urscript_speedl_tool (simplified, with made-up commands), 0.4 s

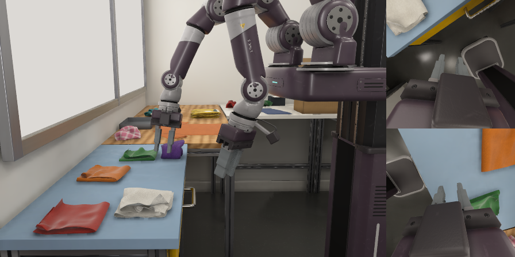R -102 267 1033, -14 98 -17, -99 -13 11, 32. L 79 268 800, -30 95 7, 64 15 75, 30. Base. Camera 1136, 0 19 98, 100 1 0

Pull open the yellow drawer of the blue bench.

right: speedl(in_tool([-0.001, 0.000, 0.000, 0.00, 0.00, 0.00]), a=5)
right: rq_move(169)
left: speedl(in_tool([0.066, 0.069, 0.060, 0.19, 0.12, 0.57]), a=5)
left: rq_move(175)
set_base([0.000, 0.000, 0.000])
